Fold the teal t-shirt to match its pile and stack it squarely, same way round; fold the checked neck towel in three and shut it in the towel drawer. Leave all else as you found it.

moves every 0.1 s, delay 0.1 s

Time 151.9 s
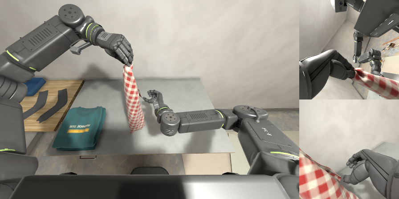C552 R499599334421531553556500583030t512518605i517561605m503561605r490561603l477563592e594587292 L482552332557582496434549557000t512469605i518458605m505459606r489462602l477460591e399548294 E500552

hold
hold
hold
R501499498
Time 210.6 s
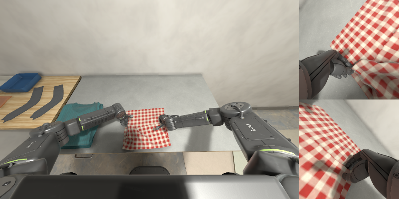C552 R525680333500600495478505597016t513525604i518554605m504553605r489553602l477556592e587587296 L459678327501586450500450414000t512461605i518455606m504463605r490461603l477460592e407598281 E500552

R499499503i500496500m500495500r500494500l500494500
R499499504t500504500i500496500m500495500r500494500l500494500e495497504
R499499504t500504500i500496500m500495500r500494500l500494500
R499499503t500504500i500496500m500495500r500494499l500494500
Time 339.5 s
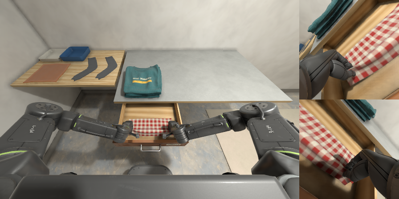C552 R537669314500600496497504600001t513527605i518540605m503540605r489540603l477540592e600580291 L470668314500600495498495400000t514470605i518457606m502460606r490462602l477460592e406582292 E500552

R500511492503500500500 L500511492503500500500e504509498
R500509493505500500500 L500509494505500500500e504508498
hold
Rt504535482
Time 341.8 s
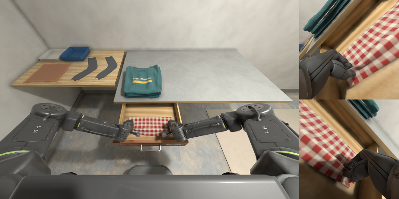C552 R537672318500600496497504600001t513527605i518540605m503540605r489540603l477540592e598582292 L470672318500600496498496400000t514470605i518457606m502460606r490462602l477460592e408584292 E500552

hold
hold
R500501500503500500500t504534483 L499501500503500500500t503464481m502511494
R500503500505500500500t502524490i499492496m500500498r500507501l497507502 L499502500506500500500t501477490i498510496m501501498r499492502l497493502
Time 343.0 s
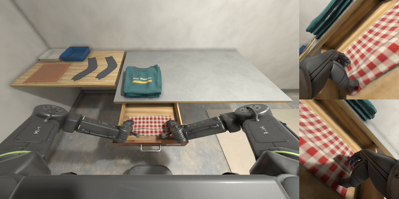C552 R537673319500600502497498600052t513507604i517572605m503571606r489572602l477574592e597583291 L470673319500600502498502400052t513493604i517428605m503429606r490428602l477427592e408585292 E500552

R500500502 L500499502e503497503
R500500502 L500500502
R500500502
L500500501
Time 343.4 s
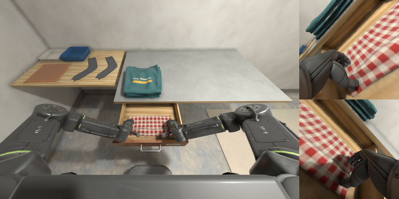C552 R537673320500600502497498600052t513507604i517572605m503571606r489572602l477574592e597583292 L470673320500600502498502400052t513493604i517428605m503428606r490428602l477426592e409585292 E500552

R500499502 L500499501
R500499502 L500499502
R500499502 L500499502
R500499502 L500499502
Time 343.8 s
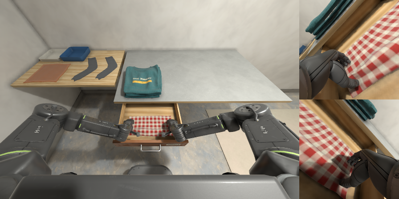C552 R537673321500600502497498600052t513507604i517572605m503571606r489572602l477574592e597583292 L470673321500600502498502400052t513493604i517428605m503428606r490428602l477426592e409585292 E500552

L500499502
R500499502
L500500501
hold
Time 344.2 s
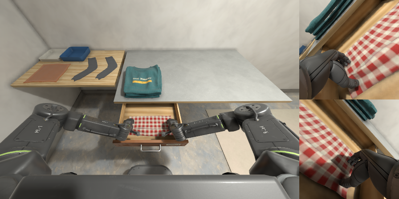C552 R537673322500600502497498600052t513507604i517572605m503571606r489572602l477574592e597583292 L470673322500600502498502400052t513493604i517428605m503428606r490428602l477426592e409584293 E500552

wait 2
R500500499
hold
R500501499 L500501499
R500502499 L500502499
hold
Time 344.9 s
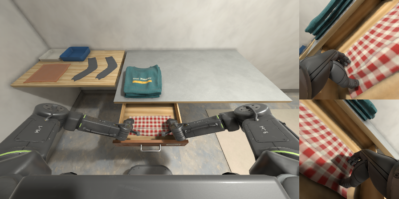C552 R537673322500600502497498600052t513507604i517572605m503571606r489572602l477574592e597583292 L470674322500600502498502400052t513493604i517428605m503428606r490428602l477426592e409585293 E500552

hold
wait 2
R500500500t500495500i500505500m500505500r500505500l500504499 L500500500t500505500i500495500m500495499r500495500l500498500
Rt500492500i500508500m500508500r500508500l500506498 Lt500508500i500492500m500492499r500492500l500495499
R500500501l500506498 L500500501m500493500l500495498
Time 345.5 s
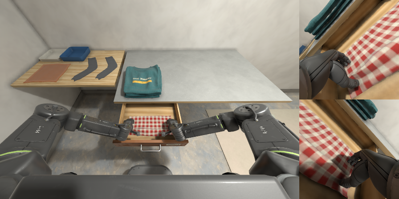C552 R537674322500600502497498600054t513506604i517573605m503573606r489573602l477575591e597584292 L470674322500600502498502400055t513494604i517427605m503427605r490426602l477425592e409585293 E500552

Rl500503499 Ll500496498
R500500501 L500499501
L500499501
R500500501
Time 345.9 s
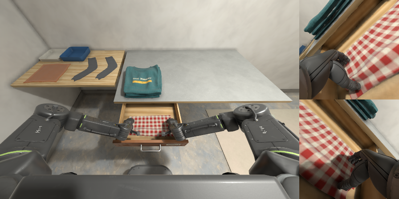C552 R537674322500600502497498600067t513499604i517579605m503579606r489580602l477580590e597584292 L470674322500600502498502400068t513501604i518420605m503420605r490420602l477423591e409585293 E500552

L500500501
hold
R499499500
Rm500501499
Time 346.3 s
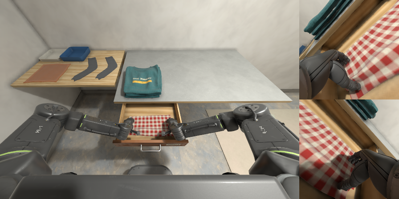C552 R537674323500600502497498600067t513499604i517579605m503579606r489580602l477580590e596584292 L470674323500600502498502400068t513501604i518420605m503420605r490420602l477423591e410585293 E500552

hold
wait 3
Rm500500501 Le493512488
Le487524474
L500499499e484534462
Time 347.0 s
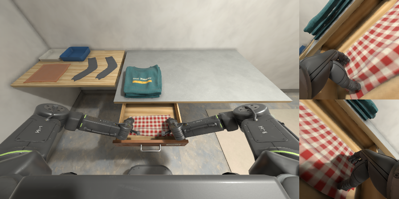C552 R536674323500600502497498600068t513499604i517579605m503580605r489580602l477580590e596584292 L470674323500600502498502400068t513501604i518420605m503420605r490420602l477423591e409585292 E500552

Le486538456
Le490539454
Le495538453
Le500537452
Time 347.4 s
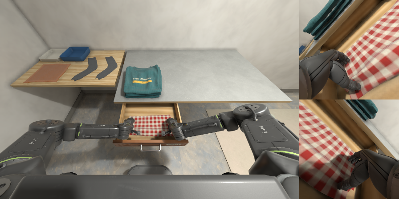C552 R536674323500600502497498600068t513499604i517579605m503580606r489580602l477580590e596584292 L471674323500600501498501400068t513501604i517420605m503420605r490420602l477423591e405596280 E500552

Le505537452
Le511536451
Le516536450
Le522535450
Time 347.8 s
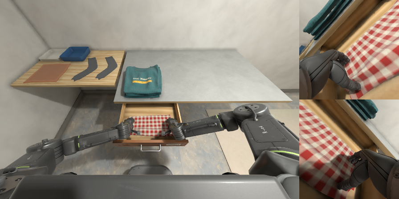C552 R536674323500600502497498600068t513499604i517579605m503580606r489580602l477580590e596584292 L471674323500600501498501400068t513501604i518420605m503420605r490420602l477423591e405608265 E500552

Le529534449
Le536532449
Le544530450
Le551527452
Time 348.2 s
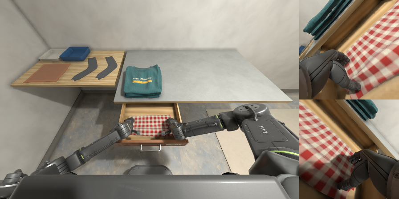C552 R536674323500600502497498600068t513499604i517579605m503580606r489580602l477580590e596584292 L471674323500600501497501400068t513501604i517420605m503420605r490420602l477423591e413618250 E500552

Le558523454
R500496499 L499496499e554517463
R500488499 L499489499e538510476
R501477499 L499477499
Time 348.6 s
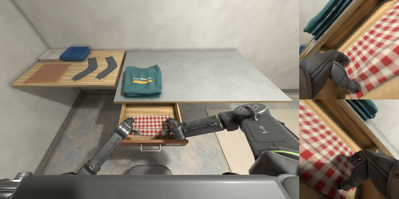C552 R536674323500600502497498600068t513499604i517579605m503580606r489580602l477580590e596584292 L470674323500600501498501400068t513501604i517420605m503420605r490420602l477423591e429626235 E500552

R501464499e513477502 L499463498
R504455498499500500500e517470501 L498453495502499500500
R509449497l500501500e521466497 L496447489503499500500
R514449495498500500500e525465492 L494450483504498500500
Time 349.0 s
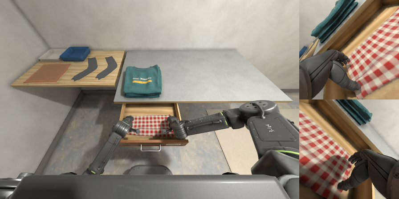C552 R537665323500600502497498600068t513499604i517579605m503580606r489580602l477580590e600578293 L470664323500600502498502400068t513501604i517420605m503420605r490420602l477423591e433627232 E500552

R519452494e527467486 L494457479504499500500
R523455493e529468481 L494466476504499500500
R528458493 L494473474504500500500
R533461492 L494478471504500500500e497495470
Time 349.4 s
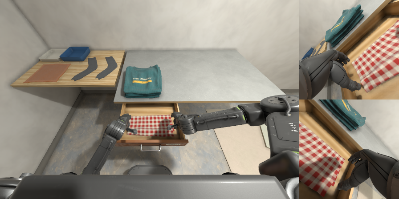C552 R542649322500600500497500600068t513499604i517580605m503580606r489580602l477580590e608567289 L468650317500600506499506400068t513501604i517420605m503420605r490420602l477423591e431626228 E500552

R539464492e538480453 L495483468505500500500
R541468492e536484448 L495487468505500500500
R537475492 L496492472504500500500
R528482494 L497496479503500500500
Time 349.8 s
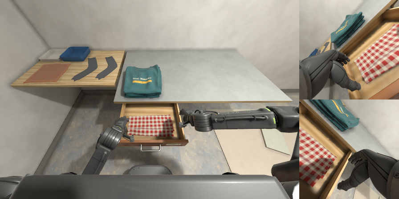C552 R553638319500600500497500600068t513499604i517580605m503580606r489580602l477580590e620560276 L466644308500599511500511401068t513501604i517420605m503420605r490420602l477423591e429624217 E500552

R516490496 L498499488
L499500494
hold
hold
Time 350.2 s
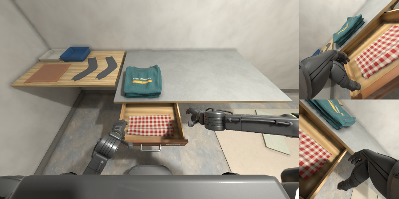C552 R560633318499600500496500600068t513499604i517580605m503580606r489580602l477580590e625558267 L466643304500599514500514401068t513501604i517420605m503420605r490420602l477423591e428622212 E500552

hold
L501503504499500500500t500494500i500507500m500505500r500505500l499505501
L503508509498500500500t500488500i500512500m500510500r500511500
L506516516497500500500t500496501i500503501m500501500r500507500l500502500
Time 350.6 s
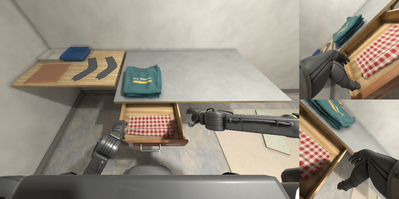C552 R561633318500600500497500600068t513499604i517580605m503580606r489580602l477580590e625557267 L466644304500599513500513401062t513498604i517425605m503423605r490423602l477427592e428622212 E500552

L508522520496500500500t500485499i500507500m500504499r500507500l500502499
L509527522495500500500t500497500i500504500m500504500r500503500l499500499
L509529521495500500500l499499499
L509530519496500500500t500498500i500502500m500501500l499498498
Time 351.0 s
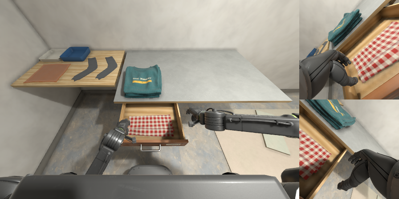C552 R561633318500600500497500600068t513499604i517580605m503580606r489580602l477580590e625557267 L469651310500600509500509400044t513487605i517432605m503429605r490431602l478432594e431624218 E500552

L509531517496500500500t500501500i501500500m500502500
L510533515496500500500i500499500m500502500l500502499
L510535513496500500500i500499500l500499499
L508536510e501503515
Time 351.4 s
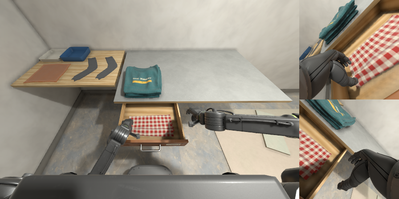C552 R561633318500600500497500600068t513499604i517580605m503580606r489580602l477580590e625557267 L472661316499600504500504400044t513489605i518432605m503432605r490431602l477432592e435627224 E500552

L504535505e492501513
L501531502e490499510
L499525500500500499500
L499516500
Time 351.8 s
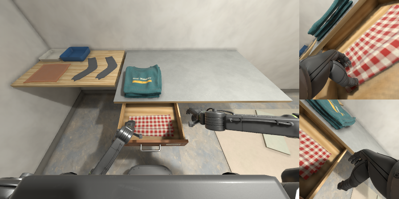C552 R561633318500600500497500600068t513499604i517580605m503580606r489580602l477580590e625557267 L473672318499600502500502400044t513489605i518432605m503432605r490431602l477431591e435627228 E500552

hold
hold
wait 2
Lt500506500i500494500m500494500r500495500l500494500
Lt500513500i500486500m500486500r500489500l500490499
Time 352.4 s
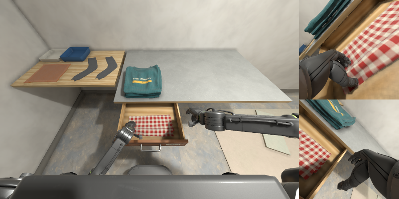C552 R561633318500600500497500600068t513499604i517580605m503580606r489580602l477580590e625558267 L473675318500600502500502400045t513489605i518432605m503432605r490431602l477431591e434627229 E500552

Lt500521498i500479498m501479499r500487500l500489497
Lt500520497i500482497m501481498r500490500l500492496
Lt500514497i500495499m501486498r500494500
Lt500502500i500503501m500493499
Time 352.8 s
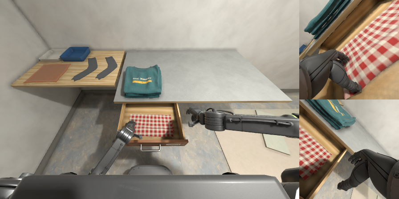C552 R561633318500600500497500600068t513499604i517580605m503580606r489580602l477580590e625558267 L473675318500600502500502400081t512508603i518412604m504413604r490418602l477419589e434627229 E500552

L500499500t500495502i500505502m499503501
Lt500493502m499508501
Lm500508501
L499500500t500489502i500509501m500506501r500504500l499500500
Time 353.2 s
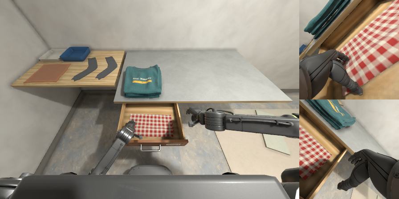C552 R561633318500600500497500600068t513499604i517580605m503580606r489580602l477580590e625557267 L473675318500600502500502400081t512510604i518414605m503409604r490415602l477418589e434627229 E500552

L499500501t500478503i500516501m500508501r500507500l499503501
Lr500507500
Lt500492501i500506500r500505500l500502501
L499501501t500501499i500501499m500501500r500504500l500501500
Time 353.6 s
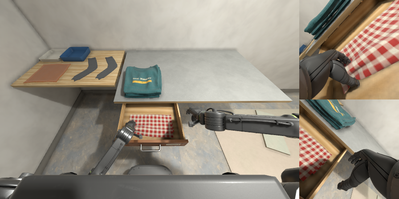C552 R561633318500600500497500600068t513499604i517580605m503580606r489580602l477580590e625557267 L473675318500600502500502400056t512492607i518427606m503420605r490422602l477423591e434627229 E500552

Lt500505499i500498500
L499501501t500506499i500498500r500503500l500501500
Lt500505499i500499500r500503500l500502500
Lt500504499i500499499
